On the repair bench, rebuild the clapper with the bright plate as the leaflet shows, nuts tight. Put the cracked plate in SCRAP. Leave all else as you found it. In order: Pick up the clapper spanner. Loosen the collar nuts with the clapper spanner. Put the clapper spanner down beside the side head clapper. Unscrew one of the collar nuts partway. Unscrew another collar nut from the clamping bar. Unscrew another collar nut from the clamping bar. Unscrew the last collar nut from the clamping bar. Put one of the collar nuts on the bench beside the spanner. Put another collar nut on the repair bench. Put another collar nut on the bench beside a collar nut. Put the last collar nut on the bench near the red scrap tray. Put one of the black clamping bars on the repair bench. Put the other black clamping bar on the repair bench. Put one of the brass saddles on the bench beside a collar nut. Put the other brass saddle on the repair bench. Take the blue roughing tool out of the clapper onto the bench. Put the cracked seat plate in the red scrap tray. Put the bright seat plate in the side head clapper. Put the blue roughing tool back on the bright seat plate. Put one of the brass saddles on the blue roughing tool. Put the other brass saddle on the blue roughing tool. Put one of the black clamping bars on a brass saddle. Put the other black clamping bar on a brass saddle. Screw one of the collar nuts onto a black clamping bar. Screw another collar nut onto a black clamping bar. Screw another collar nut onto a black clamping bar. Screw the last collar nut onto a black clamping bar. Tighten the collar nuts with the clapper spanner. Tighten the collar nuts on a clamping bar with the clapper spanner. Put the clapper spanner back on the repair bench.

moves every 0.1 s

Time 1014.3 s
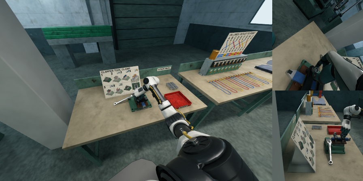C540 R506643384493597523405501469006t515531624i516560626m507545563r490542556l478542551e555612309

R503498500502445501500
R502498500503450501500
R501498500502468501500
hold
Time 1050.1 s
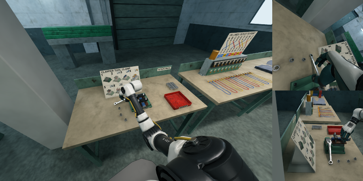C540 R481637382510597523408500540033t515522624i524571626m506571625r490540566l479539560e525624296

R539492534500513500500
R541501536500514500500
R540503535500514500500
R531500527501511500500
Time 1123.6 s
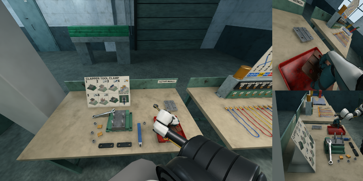C540 R562662337497600502588501547059t510504624i521542563m503615625r485613619l480538555e590617260

R496517500
R496522500
R497522500499500499500
R498517500
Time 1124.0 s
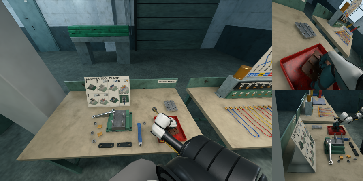C540 R561671337498600502588501547059t510504624i521542563m503615625r485613619l480538555e583623256

R498510500
R499505499
hold
hold
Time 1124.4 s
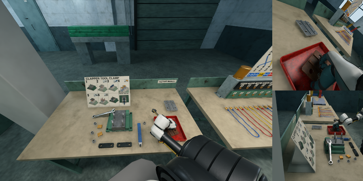C540 R561674337498600502588501547059t510504624i521542563m503615625r485613619l480538555e581625254

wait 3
R498496501
hold
R497496501
hold
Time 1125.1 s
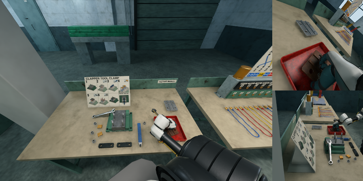C540 R561674337498600502588501547059t510504624i521542563m503615625r485613619l480538555e580625254

hold
R499496500
Rt505506501m500506499r500502499
Rt510481498m500518492r497517491
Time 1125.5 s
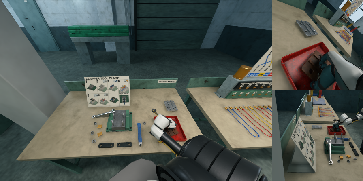C540 R561674337498600502588501547062t513504624i521542563m503618624r485615618l480538555e580625255

Rt514480498m500518492r496517491
Rt510480496m501518490r497516490
R499503500500500500500t498497499m501509495r500510493
Rt492507502m501503499r502504497
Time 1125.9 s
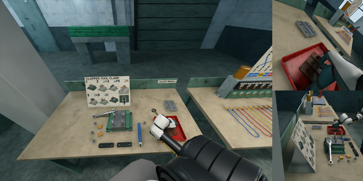C540 R561674338498600502588501547090t521485622i521542563m504639614r482635606l480538555e580625255

Rt492510502r502500500
Rt496508502m500498502r501498502
hold
hold
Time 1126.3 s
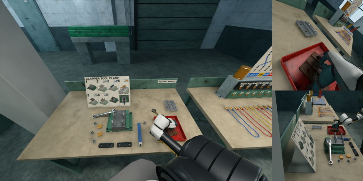C540 R561674338498600502588501547080t515494624i521542563m504637616r484634608l480538555e580625255

R499495499
R499490500
R499479500
R499470501
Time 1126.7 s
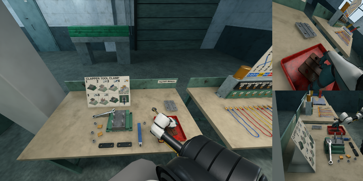C540 R561669338498600502588501547080t515495625i521542563m504637616r484634608l480538555e582624256

R501465506
R504469514500502500500
R509481529499504500500
R514492543499506500500
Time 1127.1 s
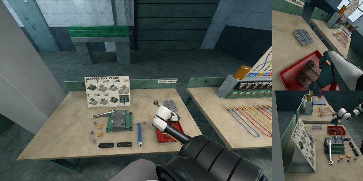C540 R563660345498600502590501544080t515495625i521542563m504637616r484634608l480538555e590617266

R517499552499506500500
R518501553499507500500
R518502553499507501500
R518502553499507500500
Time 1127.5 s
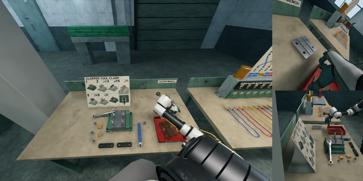C540 R571661366497600500593503536080t515495625i521542563m504637616r484634608l480538555e585616281

R519502553500506500500
R518502552500506500500
R517503549500506500500
R516502546500506499500
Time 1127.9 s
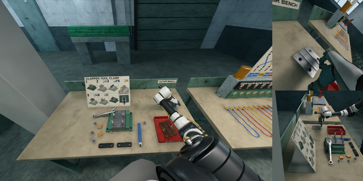C540 R578662386496600499596504527079t515495625i521542563m504637616r484634608l480538555e571616296

R513502538500505499500
R509500528500504499500
R505500517
R502499507501501499500
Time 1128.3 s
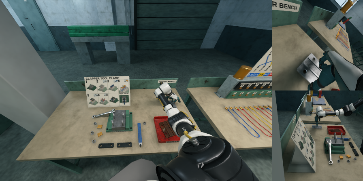C540 R582663396496600498597504522079t515495625i521542563m504637616r484634608l480538555e559611309

hold
hold
hold
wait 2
R500498497
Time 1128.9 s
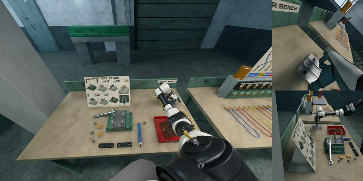C540 R582663397497600499597504522079t515495625i521542563m504637616r484634608l480538555e558610309

R500498497
hold
hold
R499503498
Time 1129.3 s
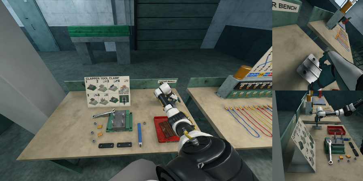C540 R582663396497600499597504522079t515495625i521542563m504637616r484634608l480538555e558611309

R498509498500499500500
R498517497500498500500
R498521497501498500500
R498522497
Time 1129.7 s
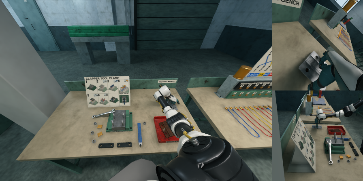C540 R582671396496600499597504524079t515495625i521542563m504637616r484634608l480538555e557612308

R499518498
R499511499
R499506498
hold
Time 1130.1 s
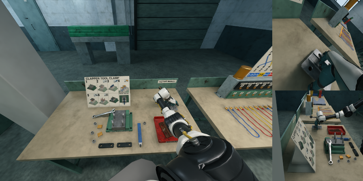C540 R581676396496600499597504524079t515495625i521542563m504637616r484634608l480538555e554612309

R500499498
hold
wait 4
R500496499
hold
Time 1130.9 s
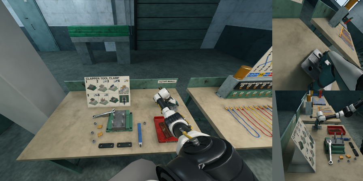C540 R582676396497600499597503524079t515495625i521542563m504637616r484634608l480538555e554612309

hold
hold
Rt500507500m500492504r501494504
Rt499519500m500482509r503483510
Rt500521500m500482509r502483510
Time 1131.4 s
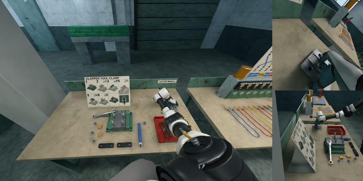C540 R582676396497600500597503524067t515503625i521542563m504628620r485626613l480538555e554612309

Rt500517499m500481507r502482508
R500498498t501521498m500481506r501482507
Rt500528496m500481505r501482506
Rt499534495m500481505r501481506
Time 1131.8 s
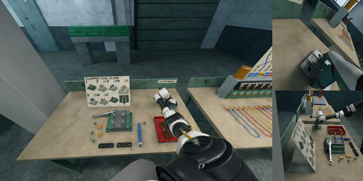C540 R582676396497600500597503525058t516507625i521542563m503619625r486616619l480538555e554612309

Rt498540494m500480505r502481505
Rt496541493
Rt494540493
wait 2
R499497498
R499494497
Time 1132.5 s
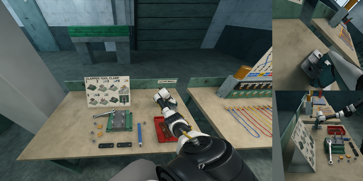C540 R582676396497600500597503524058t515508625i521542563m502619624r485616618l480538555e554612309

R499489498
R500483498
R500473499
R497467499
